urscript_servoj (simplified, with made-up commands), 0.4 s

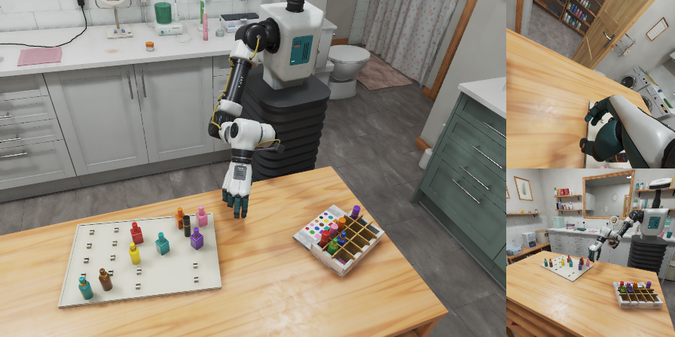R joints 25 30 99 9 -89 30, 525 -448 134, 2 -3 -100, 85 -53 4, 31, tips 15 24 124, 24 69 126, 6 70 125, -10 40 66, -22 39 59. Torso joints 386. Base. Camera 1196 -789 923, -67 37 -64, 44 90 6
servoj([0.4383, 0.5221, 1.7283, 0.1572, -1.5593, 0.5307])
rq_move(174)
set_thumb([0.015, 0.024, 0.124])
set_index([0.024, 0.069, 0.126])
set_middle([0.006, 0.070, 0.125])
set_ring([-0.010, 0.040, 0.066])
set_little([-0.022, 0.039, 0.059])
set_torso([0.386])
set_base([0.000, 0.000, 0.0000])

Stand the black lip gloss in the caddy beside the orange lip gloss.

servoj([0.3198, 0.7885, 1.6841, 0.2734, -1.5124, 0.8437])
rq_move(173)
set_index([0.023, 0.069, 0.126])
set_ring([-0.010, 0.040, 0.065])
set_little([-0.021, 0.039, 0.059])
set_base([0.000, 0.000, -0.0001])
